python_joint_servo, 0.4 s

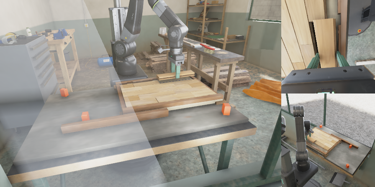R joints -44 30 104 0 46 -46, 392 231 871, 0 1 -100, -100 0 0, 55. Torso joints 400. Base. Camera 1297 -157 1226, -88 18 -43, 22 97 -5
arm.servo_j([-0.768, 0.518, 1.811, 0.001, 0.804, -0.800])
arm.gripper.move(0.055)
torso.move(0.400)
base.move(0.000, 0.000, 0.000)

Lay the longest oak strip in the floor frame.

arm.servo_j([-0.759, 0.573, 1.825, 0.006, 0.745, -0.813])
arm.gripper.move(0.046)
